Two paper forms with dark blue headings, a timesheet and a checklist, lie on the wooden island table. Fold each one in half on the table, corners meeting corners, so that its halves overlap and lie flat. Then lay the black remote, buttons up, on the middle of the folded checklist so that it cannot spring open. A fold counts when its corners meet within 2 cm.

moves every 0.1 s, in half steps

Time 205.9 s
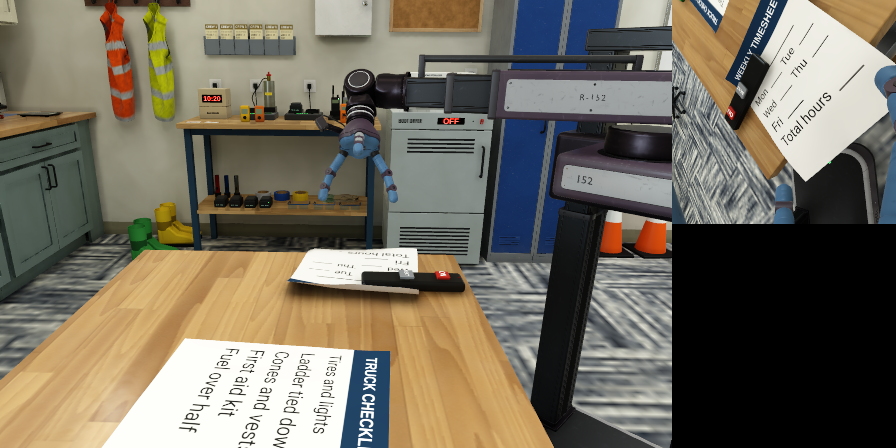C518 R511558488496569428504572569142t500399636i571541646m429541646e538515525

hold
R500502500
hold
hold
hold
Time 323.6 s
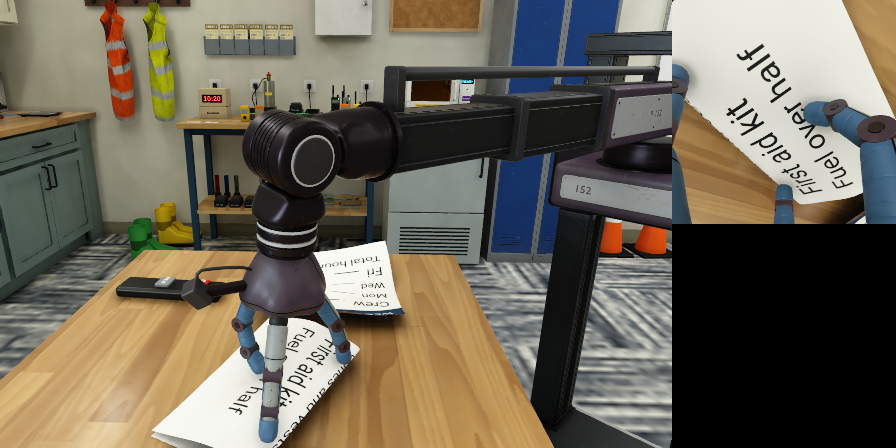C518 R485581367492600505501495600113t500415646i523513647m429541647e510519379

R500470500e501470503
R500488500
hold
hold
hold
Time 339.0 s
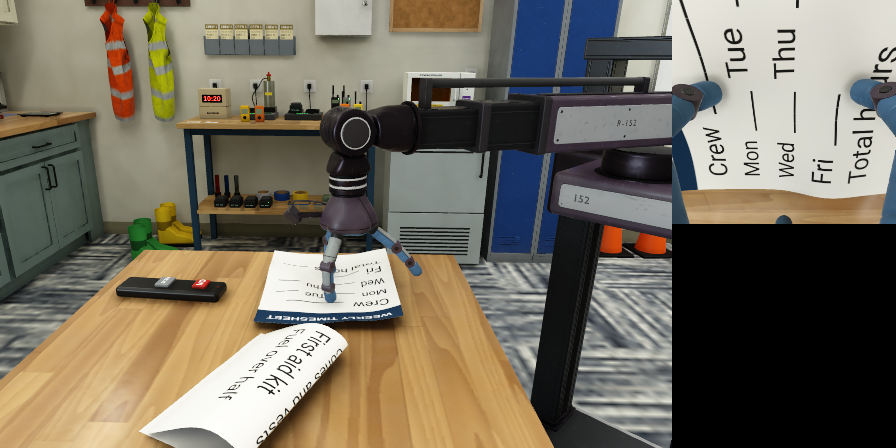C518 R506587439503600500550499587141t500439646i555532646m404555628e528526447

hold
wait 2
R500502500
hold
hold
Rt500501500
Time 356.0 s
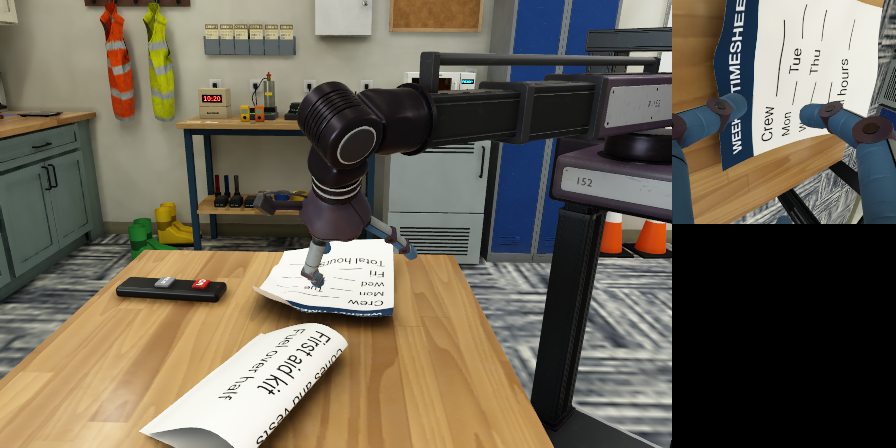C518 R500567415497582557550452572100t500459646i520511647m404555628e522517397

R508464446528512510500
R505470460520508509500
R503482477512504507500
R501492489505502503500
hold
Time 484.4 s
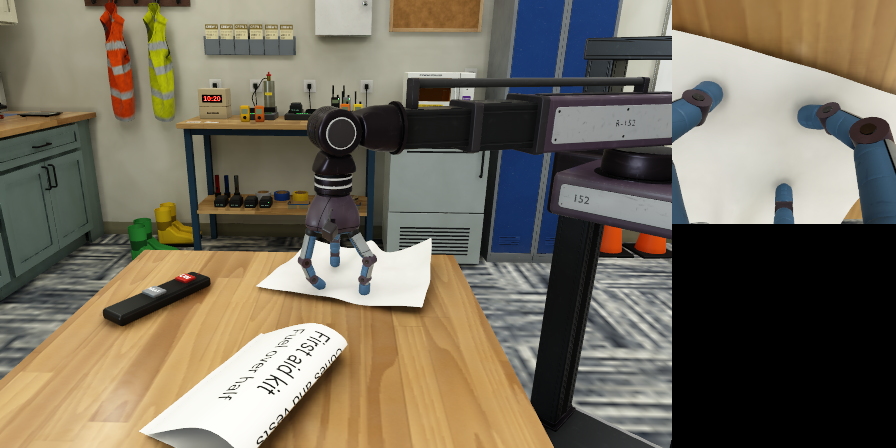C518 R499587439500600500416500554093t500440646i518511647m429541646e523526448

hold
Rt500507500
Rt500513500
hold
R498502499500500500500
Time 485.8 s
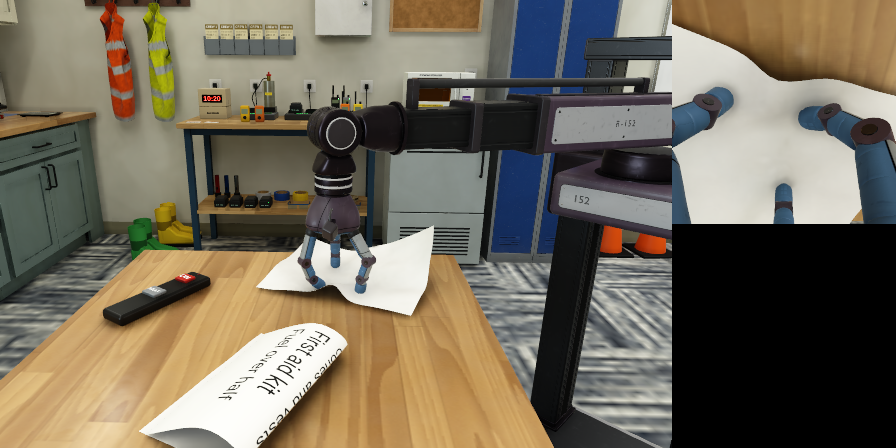C518 R499587439500600499416500554087t500449646i518512646m429541646e523526448

R499482502e500482500
R499464502e498464499
R500450500e498452499
R500448500e498448499
R500460500e498460499
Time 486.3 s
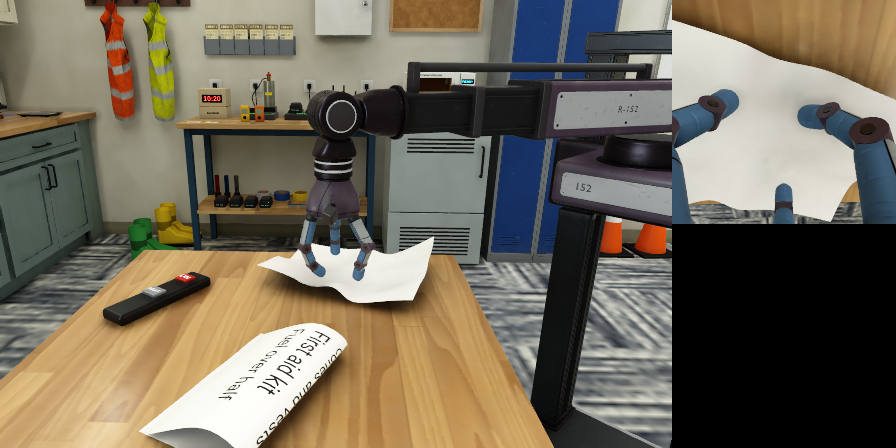C518 R499580439500600500416500554084t500453646i518511647m429541646e523518448

R500478500
hold
hold
hold
hold
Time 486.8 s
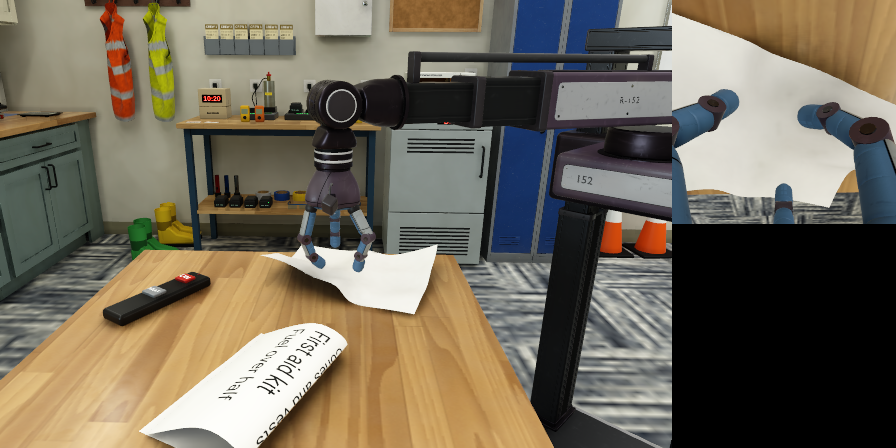C518 R499577439500600500416500554084t500453646i518511647m429541646e523516448

hold
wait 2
R504500518500486500500
R509500534500474500500
R512500549500464500500
R512500549501462498500
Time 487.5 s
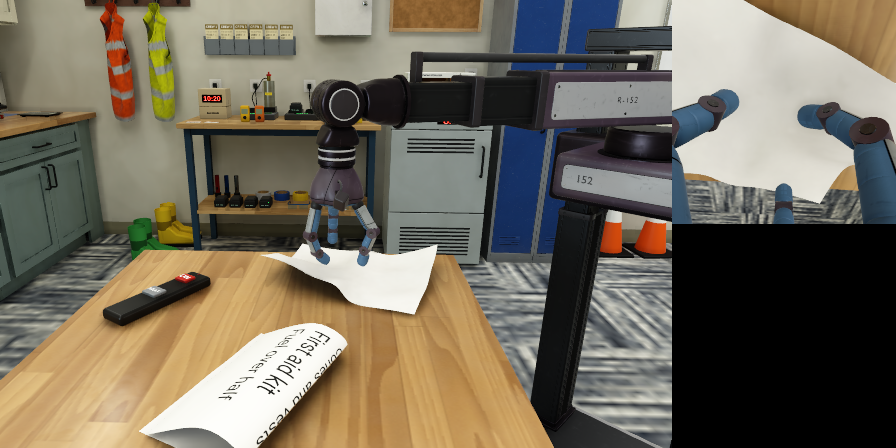C518 R501577445500600499408500540084t500453646i518511647m429541646e525516452

R512500549501460498500
R512500549501460498500
R513500552500460500500
R512500549500464500500
R507500533502476501500
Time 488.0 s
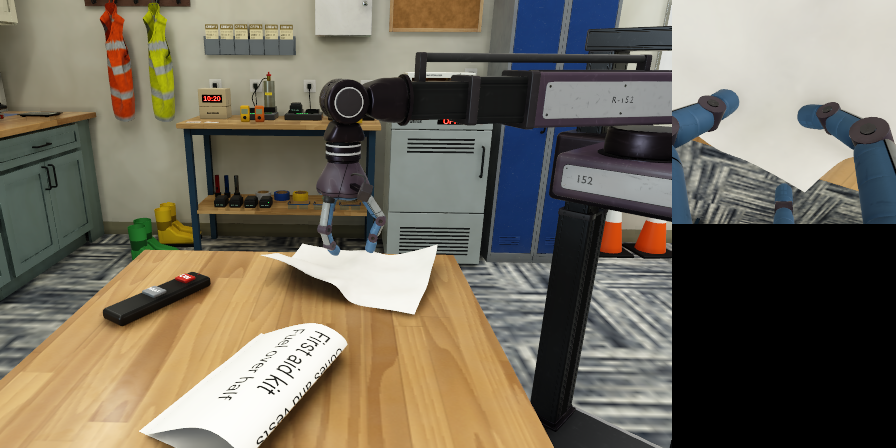C518 R504577456501600500401501512084t500453646i518511647m429541646e527516462

R503500515502488501500
hold
hold
hold
Rt500485500m488507493
Rm485509491
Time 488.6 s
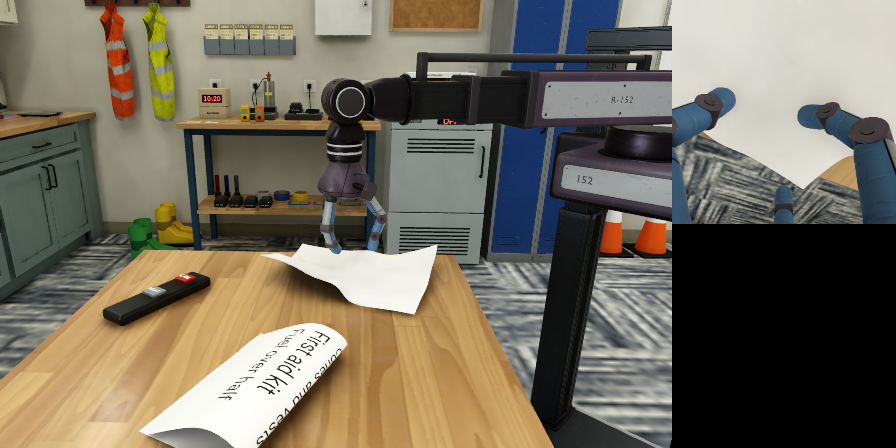C518 R504577457500600500400500509093t500445647i518511647m424544644e528516463

Rt500486500m485509491
Rt500490500m486508489
Rm489506491
hold
Rt500499500
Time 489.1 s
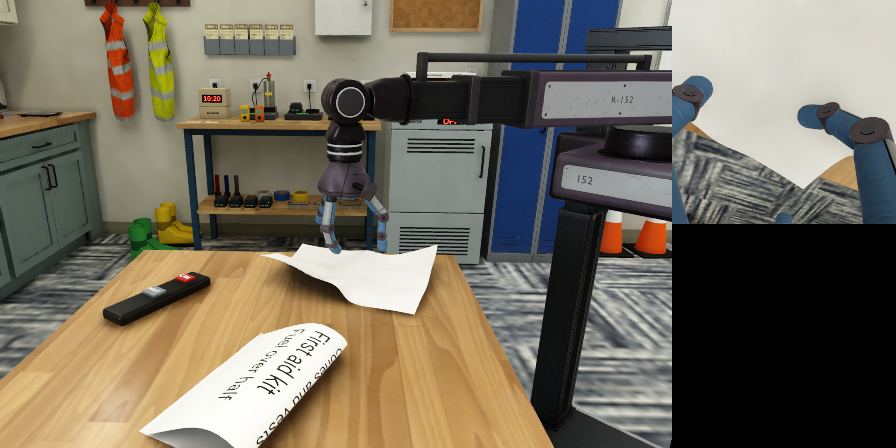C518 R504577457500600500400500509116t500432647i518511647m406554630e528516463

Rt500501500
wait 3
R500504500
R500516500e499516502
R500530500e499530502
R500536500e499536502
R500528500e499528502
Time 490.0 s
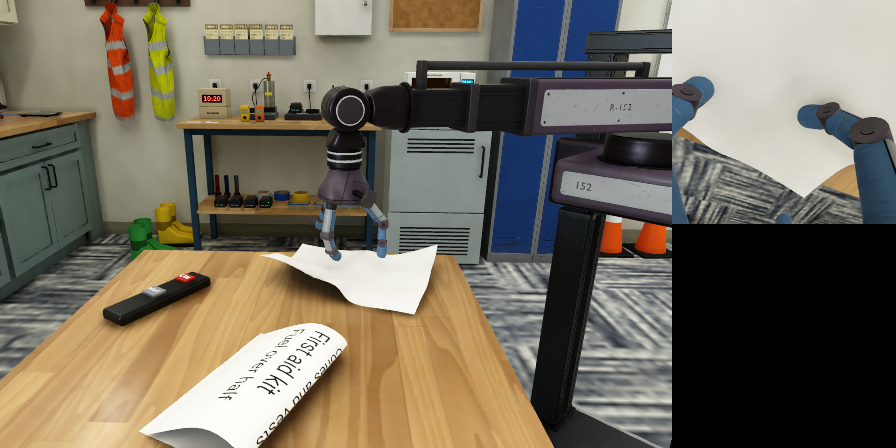C518 R504581457500600500400500509116t500433647i518511647m405554630e528520463

hold
R500502500
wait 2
R500500500
R500508500e499508502
R500520500e499520502
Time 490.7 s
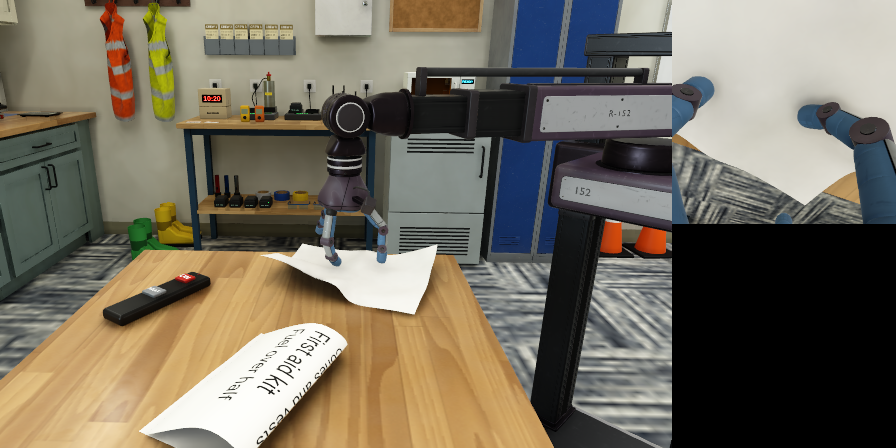C518 R504583457500600500400500509116t500433647i518511647m405554630e528522463

R500526500e499526502
R500520500e499520502
hold
hold
hold
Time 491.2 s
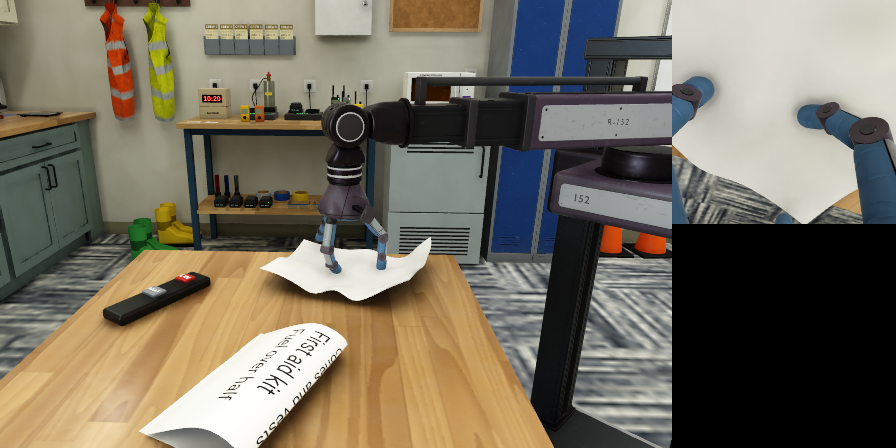C518 R504587457500600500400500509115t500433647i518510647m405554630e528525463

hold
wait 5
R500502500
hold
hold
hold
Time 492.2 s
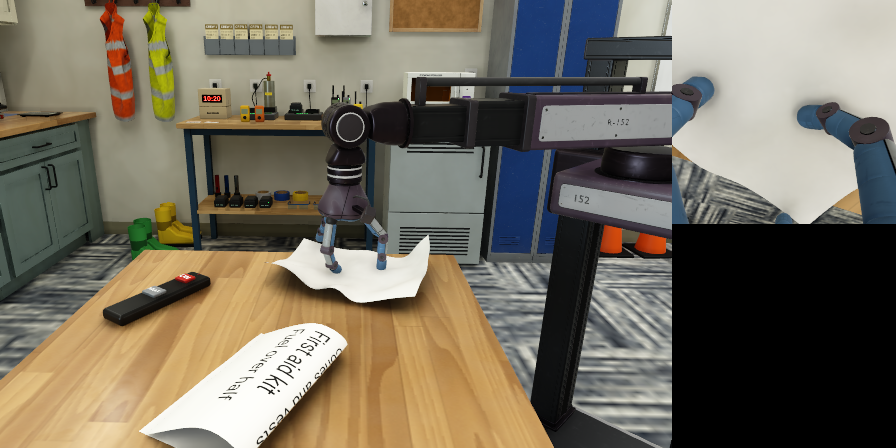C518 R504587457500600500400500509115t500433647i518510646m405554630e528526463

hold
R500502500
hold
hold
hold
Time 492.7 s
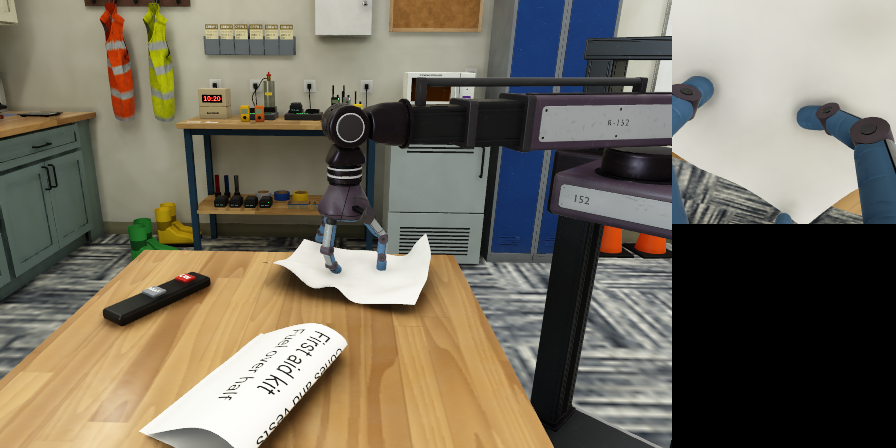C518 R504587457500600500400500509115t500433647i517510646m405554630e528526463

hold
hold
hold
R500502500
hold
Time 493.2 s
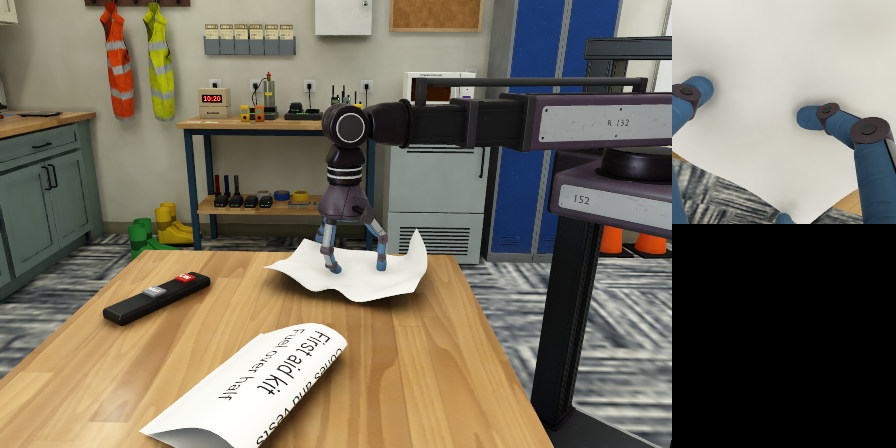C518 R504587457500600500400500509115t500433647i517510646m405554630e528526463

hold
hold
R501502503
hold
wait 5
Rt500512500m497502496
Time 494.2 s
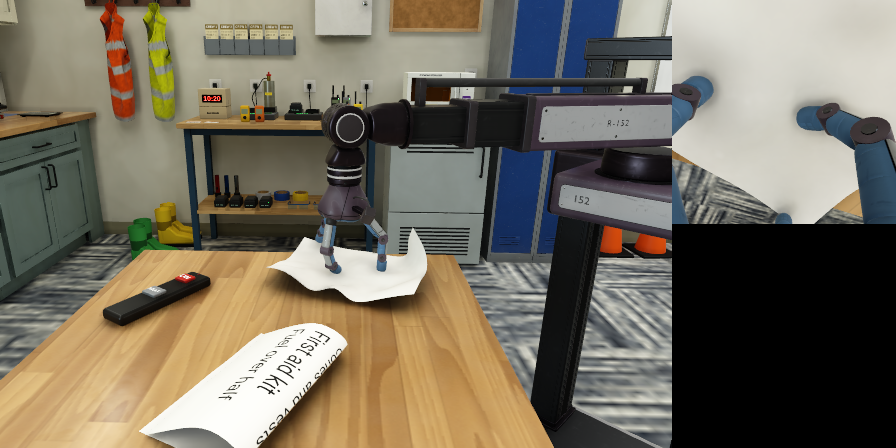C518 R504587457500600499400500509115t500433647i517510645m405554630e528526463

hold
Rt500511500
Rt500508500
R499502502
hold
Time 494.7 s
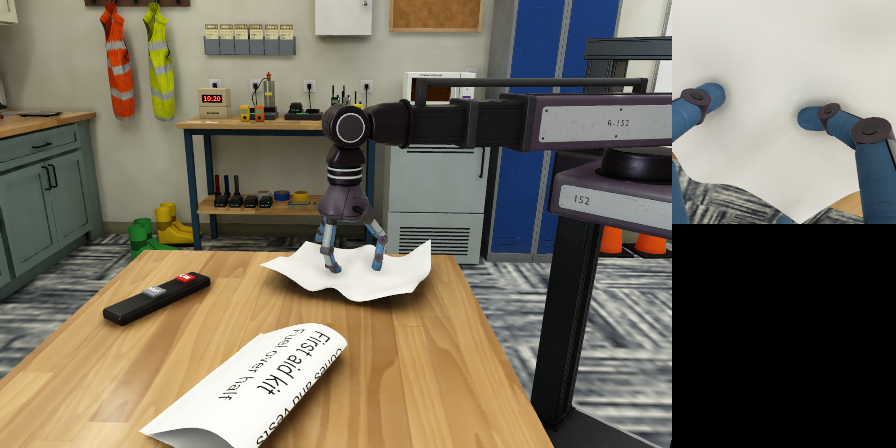C518 R504587457500600499400500509110t500442646i517511645m405555629e528526463

Rt500504500
Rt500503500
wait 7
Rt500512500
hold
hold
hold
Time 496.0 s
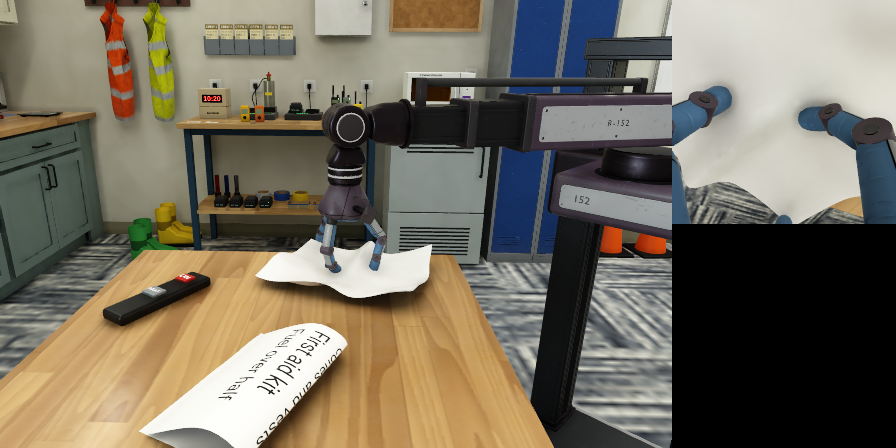C518 R504587457500600499400500509106t500448647i518512645m405555629e528526463

Rt500507500
hold
hold
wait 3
Rt500517500
hold
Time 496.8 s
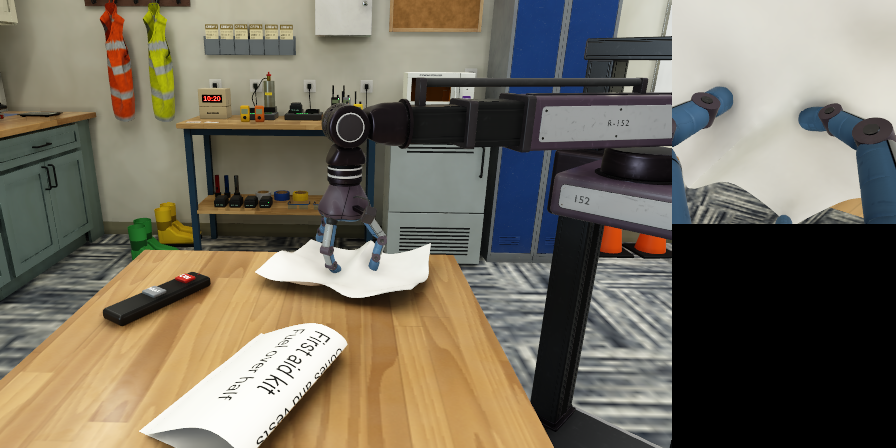C518 R504587457500600499400501509105t500450647i518512645m405555629e528526463

hold
hold
Rt500511499
hold
hold
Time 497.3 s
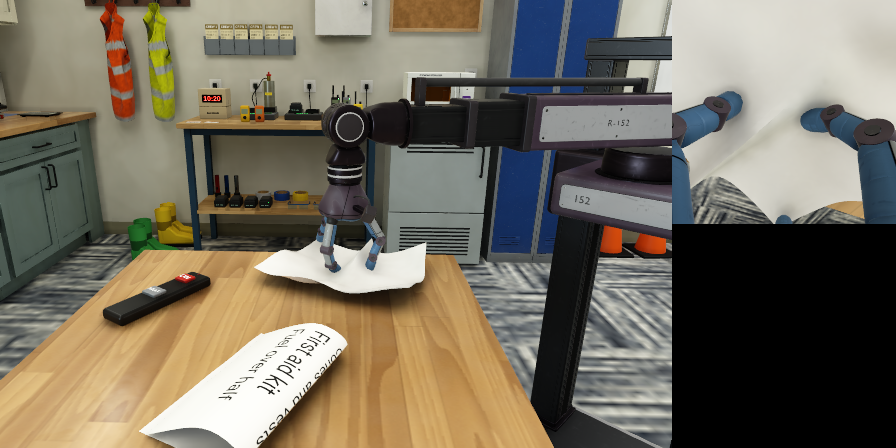C518 R504587457501600499400501509101t500457647i517514645m405555629e528526463

hold
hold
hold
Rt500487499
hold
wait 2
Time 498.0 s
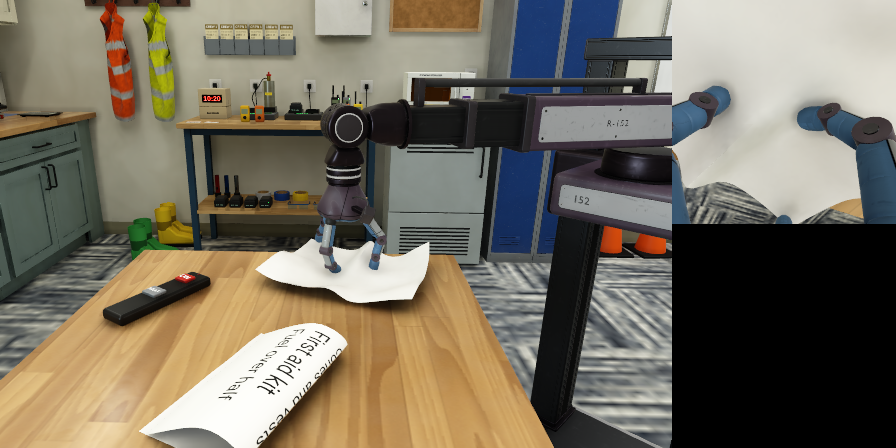C518 R504587457501600499400501509107t500446646i517510645m405555629e528526463

hold
hold
hold
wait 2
R502496501
R502484501e501482498
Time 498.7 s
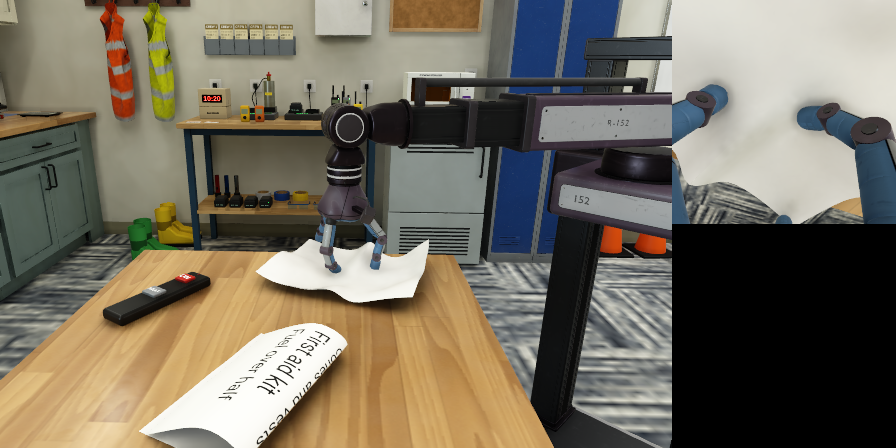C518 R504587457500600500400500509108t500444646i518511646m405555629e528526463

R502466501e501466498
R500448500e498452499
R500440500e498446499
R500446500e497446501
R500460500e499460502
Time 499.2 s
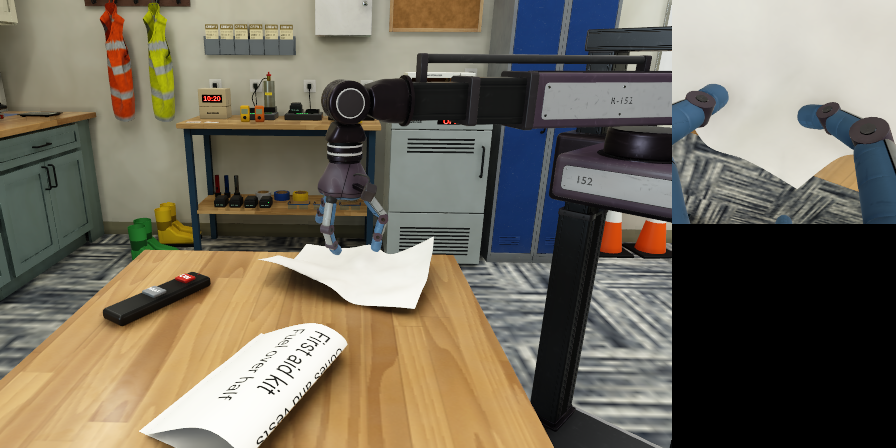C518 R504577457500600500400500509109t500444646i518511647m405555629e528516463

hold
hold
hold
hold
hold
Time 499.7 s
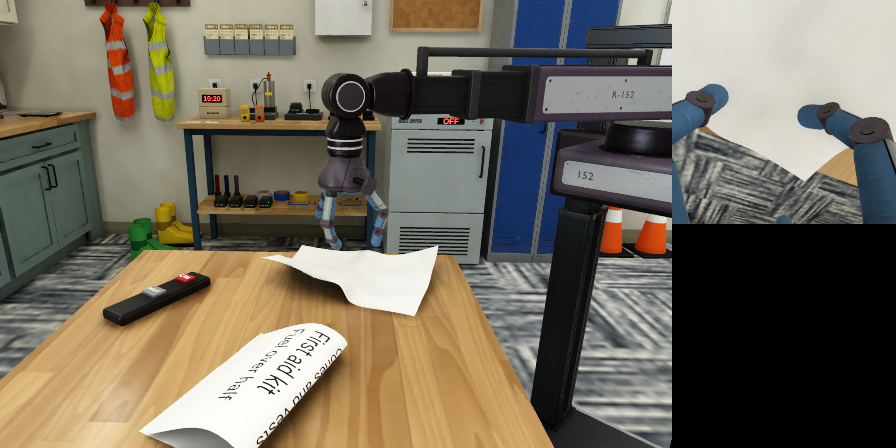C518 R504575457500600500400500509109t500444646i518511647m405555629e528514463

hold
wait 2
R497500462500496500500
R495500432500492500500
R494500434
R496500464
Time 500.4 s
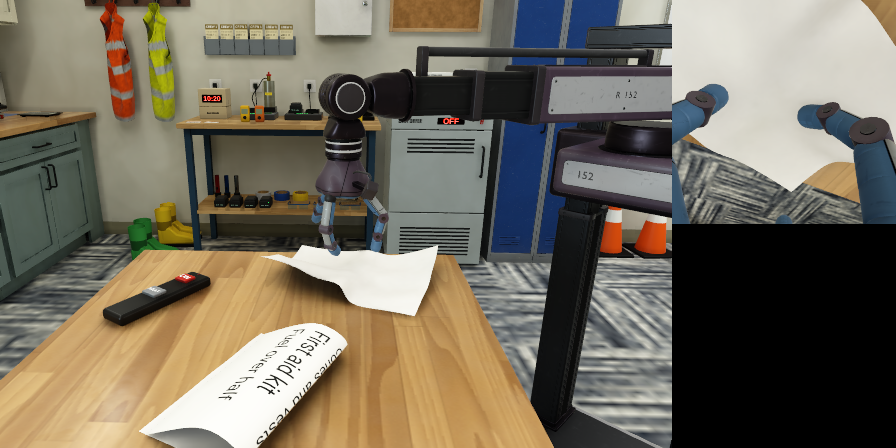C518 R503575449500600501400500505109t500444646i518511647m405555629e527514456

hold
hold
Rt500498500i508505500m505497505
Ri511506501m512493510
Ri516509503m514492511
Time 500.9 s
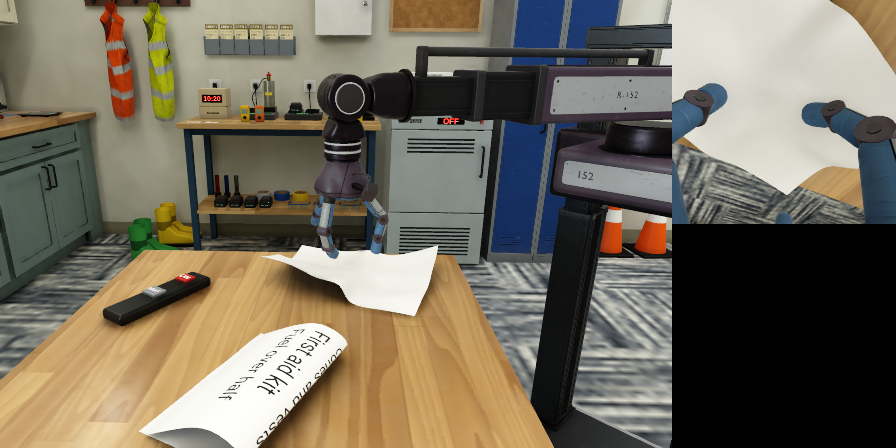C518 R503575448500600500400500505111t500443646i524514647m408553632e527514455

Ri516509503m515492511
Ri516509502m515491509
Ri516509500m516491508
Ri516509499m516491507
Ri516510498m516491505
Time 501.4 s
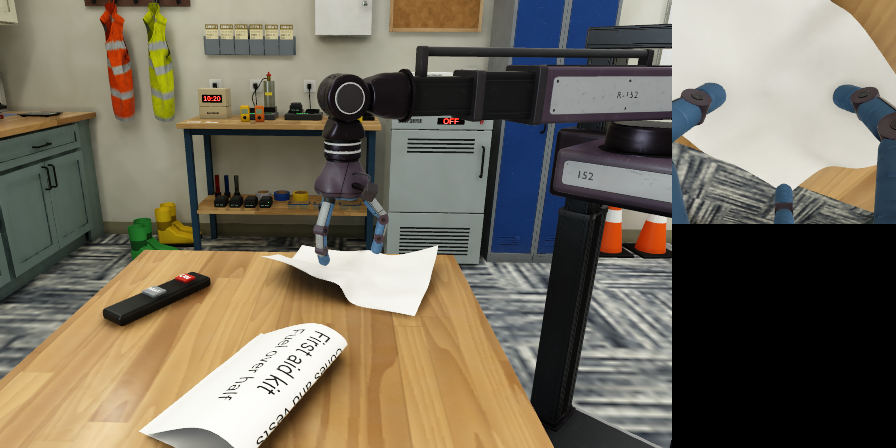C518 R503575448500600500400500505111t500442646i547527650m432539647e527514455

Ri514508498m516491504
Ri511506498m517490503
Ri508504499m517490502
Ri506503499m516490501
Ri505503499m516491499
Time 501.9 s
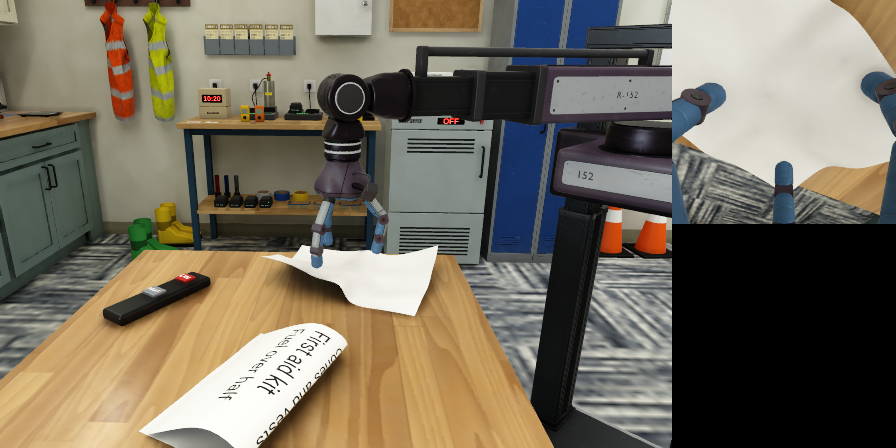C518 R503575448500600500400500505105t500442646i564536648m456525651e527514455

Ri505503499m516491498
R500510500i504503499m516491497e500510500
R500524500m515491496e500524500
R500540500m512493497e500540500
R500542500m507496498e500542500
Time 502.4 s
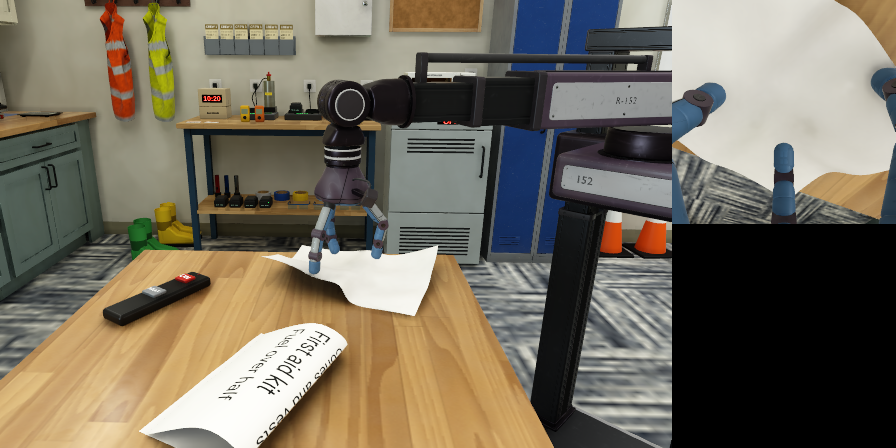C518 R503579448500600500400500505092t500442646i569540646m479512647e527517455

R500532500i501500500e500532500
hold
hold
hold
hold
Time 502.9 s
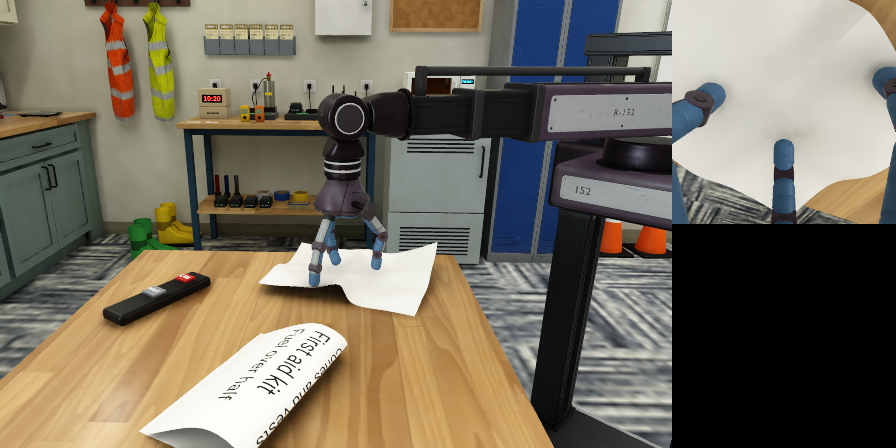C518 R503583448500600500400500505091t500442646i570540646m482511647e527521455

hold
hold
R500504500
R500514500e500514500
R500526500e500526500
R500528500e500528500
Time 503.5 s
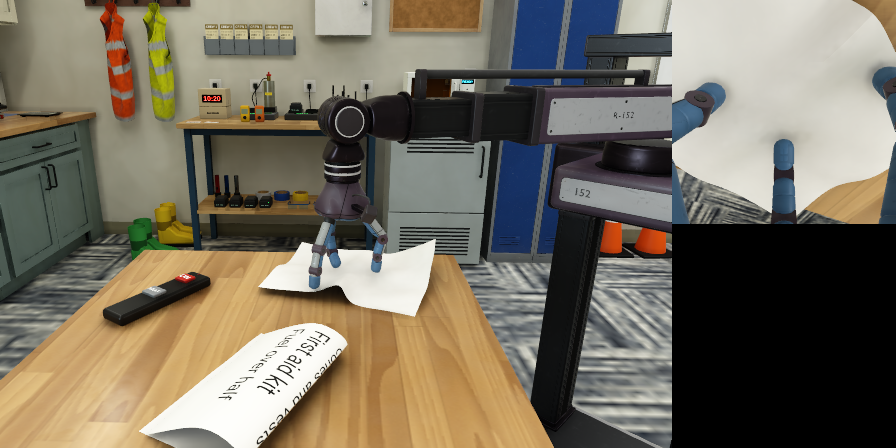C518 R503585448500600500400500505091t500442646i570540646m482511647e527523455

hold
hold
hold
hold
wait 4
R500502500
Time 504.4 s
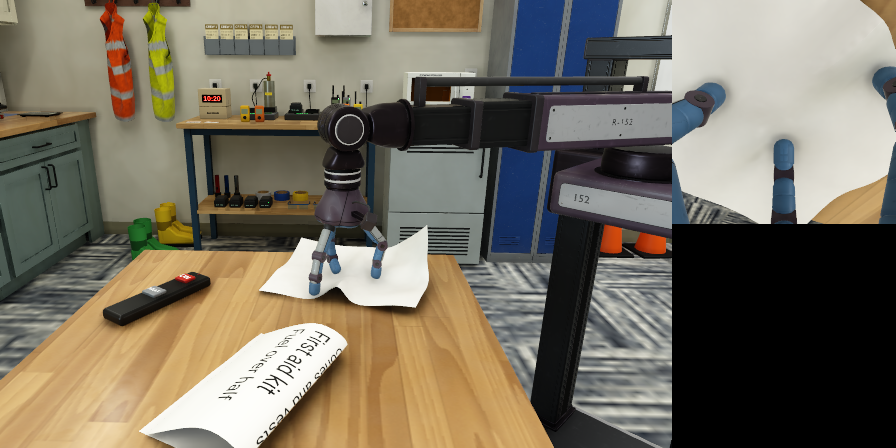C518 R503587448500600500400500505091t500442646i570540646m482510647e527525455

hold
hold
hold
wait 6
R500502500
hold
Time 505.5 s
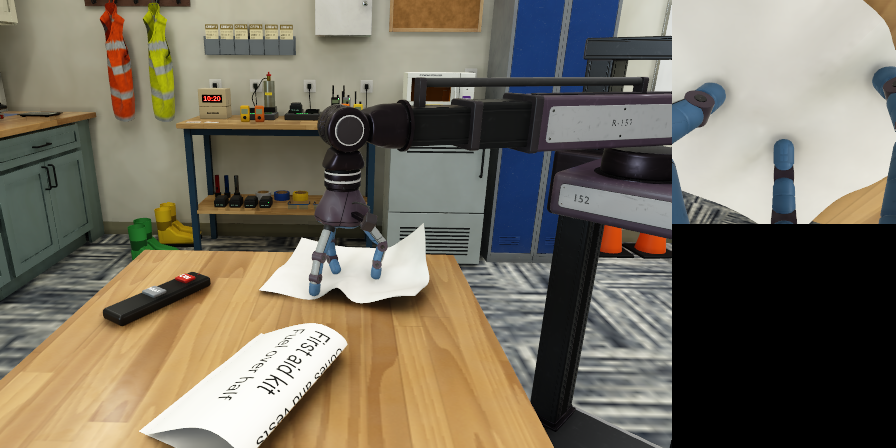C518 R503587448500600500400500505090t500442646i570540646m482510647e527526455

hold
hold
hold
Rt500507500
Rt500511500
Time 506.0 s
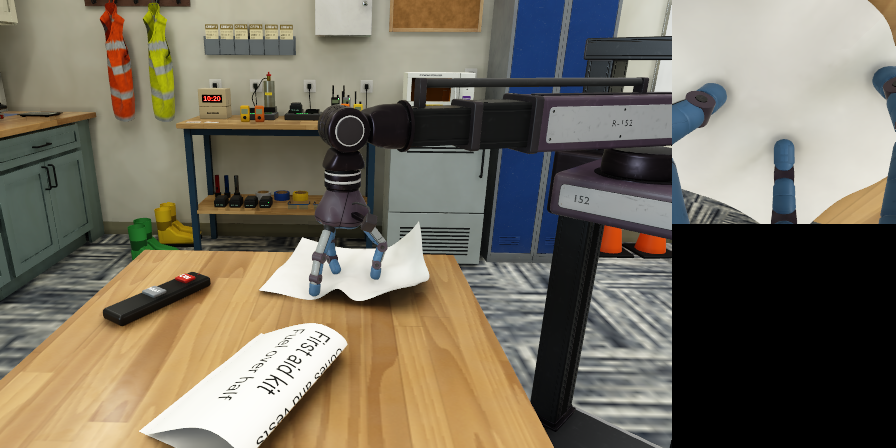C518 R503587448500600501400500505089t500445646i570540646m482511646e527526455

hold
hold
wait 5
Rt500511500
hold
hold
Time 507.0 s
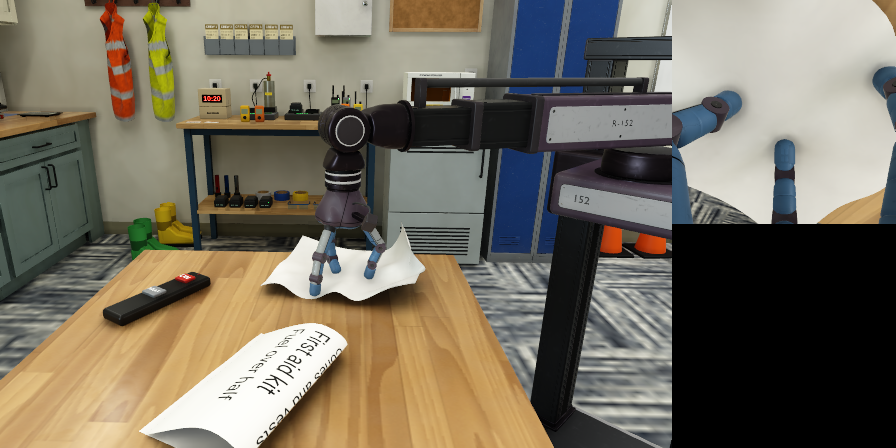C518 R503587448500600501400500505080t500457647i570540646m482511646e527526455

hold
hold
hold
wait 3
R502502501500492500500
R505502503500484500500
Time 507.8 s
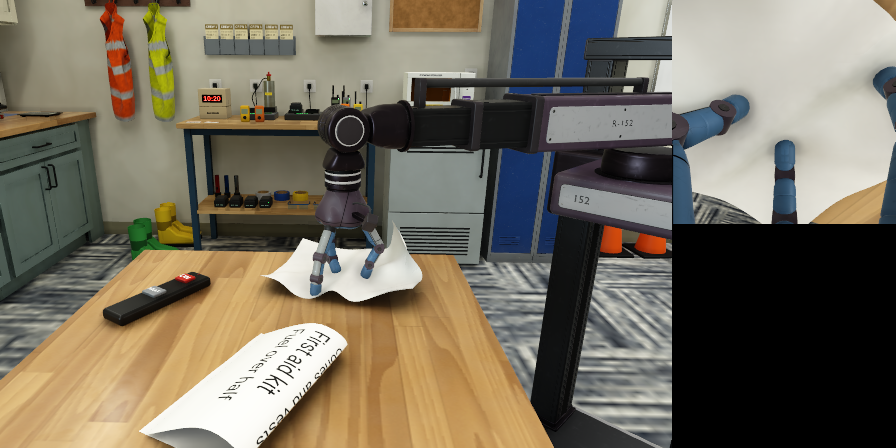C518 R503587448501600501400501503078t500462646i570540646m482511646e527526455

R511502506500474500500
R515500510499466502500
R519500512499460502500
R520500513500456500500
R520500513500456500500
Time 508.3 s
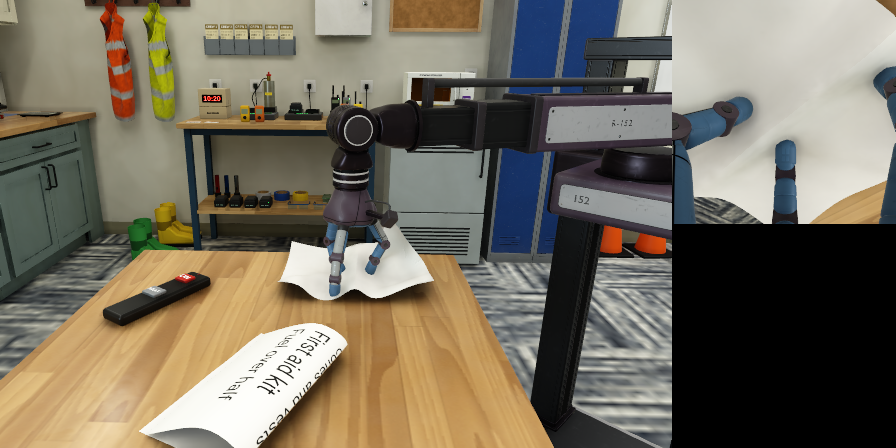C518 R507587450500600501403500476076t500464646i570540646m483511646e530526456

R519500515500456500500
R519500515500456500500
R519500515500456500500
R518502514500458500500
R518502514500458500500
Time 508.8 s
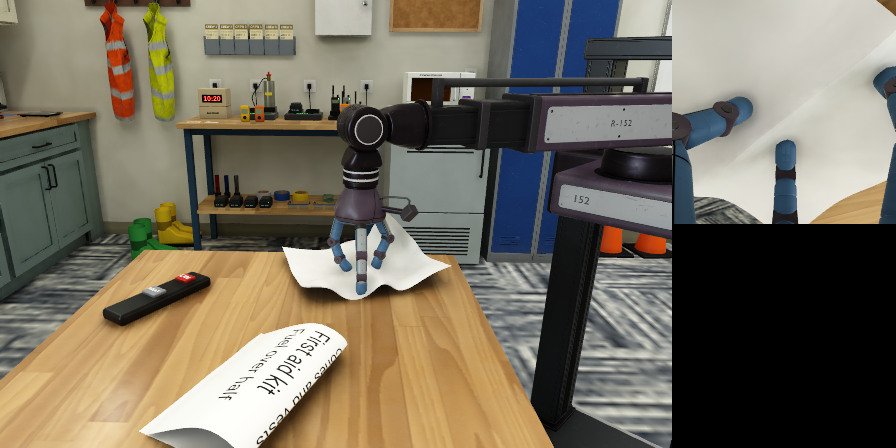C518 R511587453500600501416500446076t500464646i570540646m483512646e535526459

R517500516500458500500
R517500516500456500500
R517500516498456499500
R517500516500456500500
R517502516500458500500
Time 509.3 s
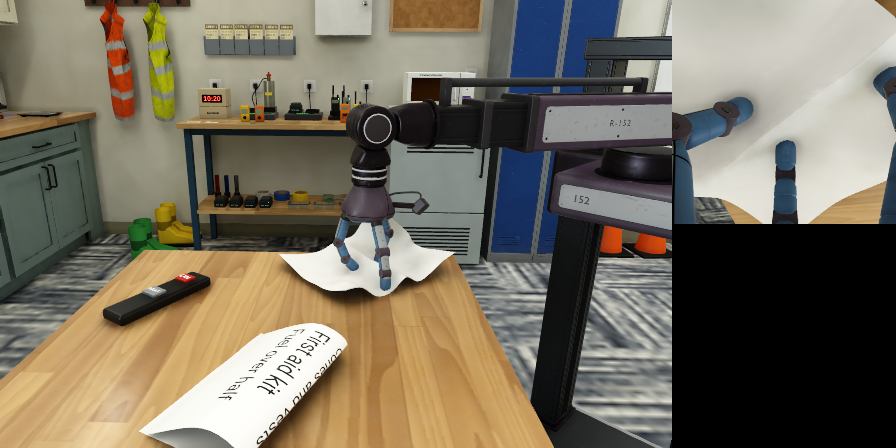C518 R514587456499600500438500422076t500464646i570540646m483512646e538526462

R515502515500458500500
R514500516500458500500
R514500516501456498500
R514500516501456498500
R514500516501456498500
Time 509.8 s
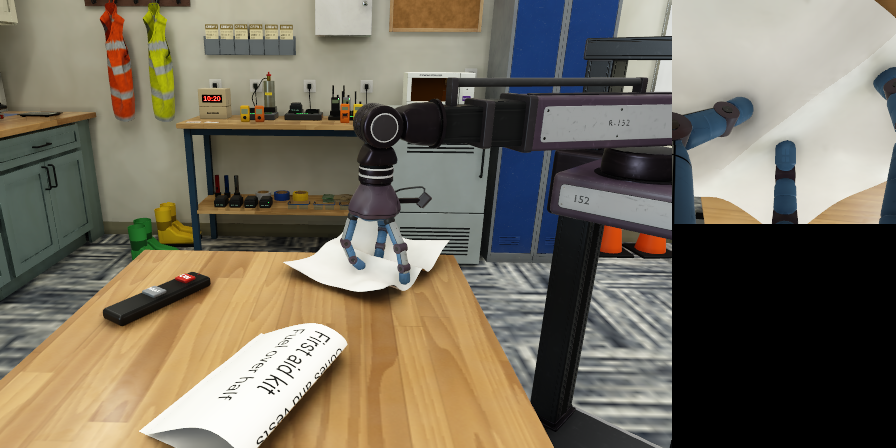C518 R517587459500600500466500406076t500464646i570540646m482512646e542526464

R512500515500458500500
R512502515500458500500
R512502515500456500500
R512500515500456500500
R512500515501456498500
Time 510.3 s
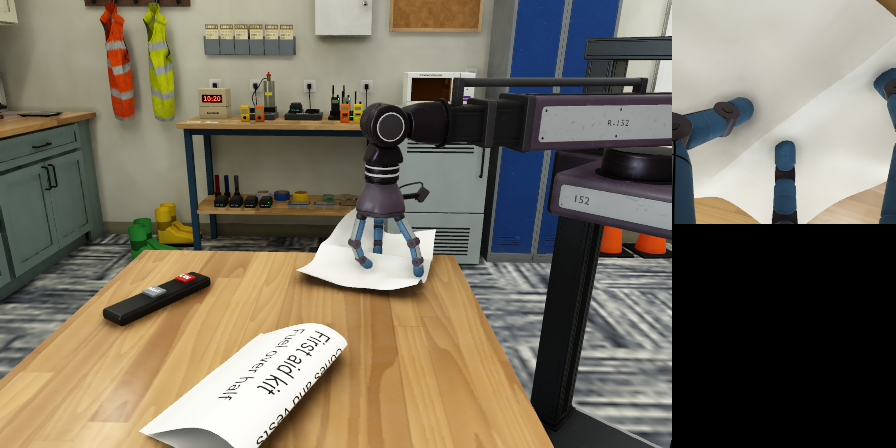C518 R520587462499600500497500400075t500465646i570541646m483511646e545526467

R510500515501458498500
R509500514501464498500
R506502510500472500500
R503502506
R503500504500492500500
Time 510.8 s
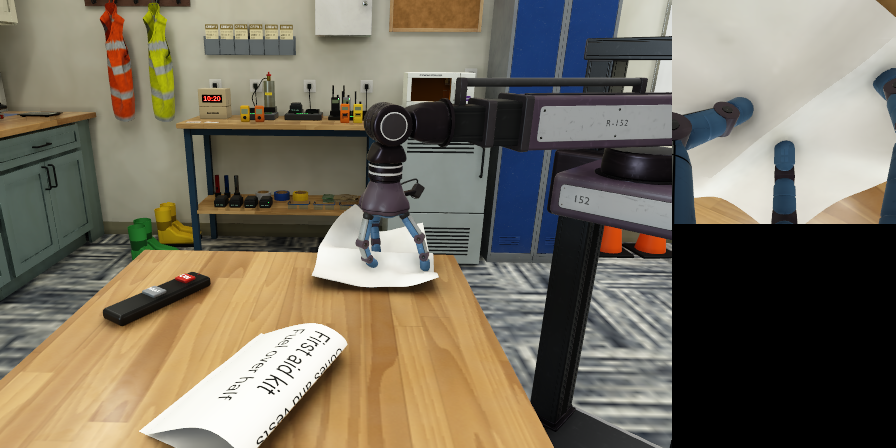C518 R522587464499600500519500402075t500465646i569541646m482511646e546526469

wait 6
R500502500
hold
hold
hold
hold
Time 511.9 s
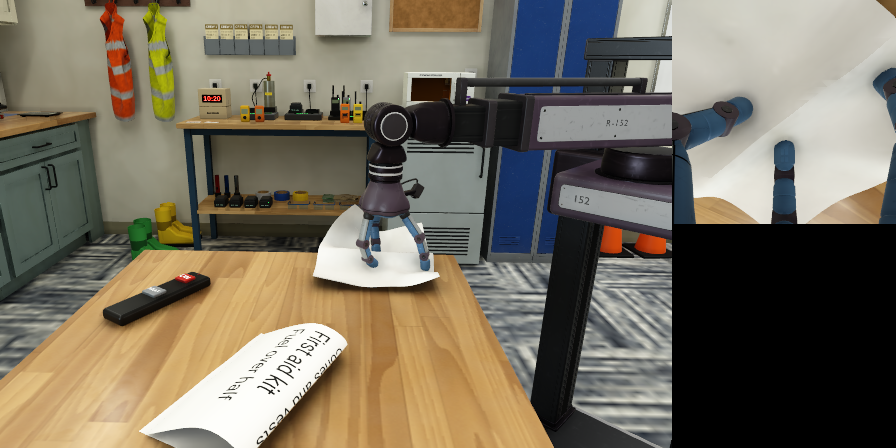C518 R522587464499600500520500402075t500464646i569540646m482511646e546526469

R501502512
R502502522
R502502530
R502502535
R502502535
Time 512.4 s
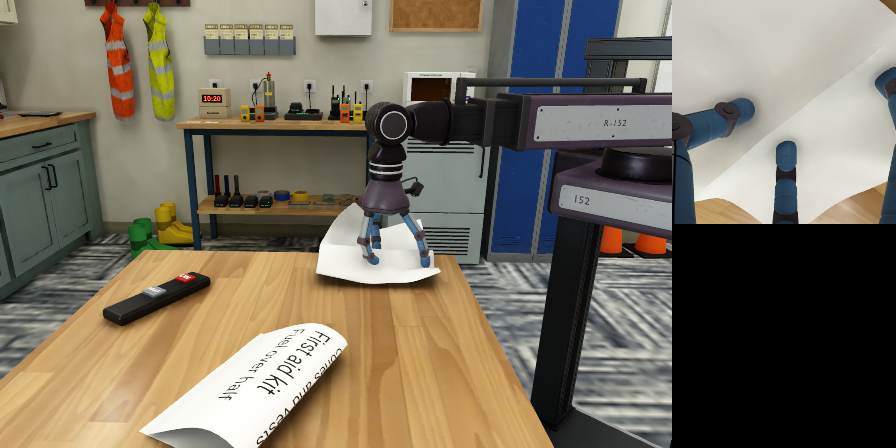C518 R522587468499600500520500402075t500466645i571541646m483512645e547526472

R501502532
R500500525501500498500
hold
hold
hold
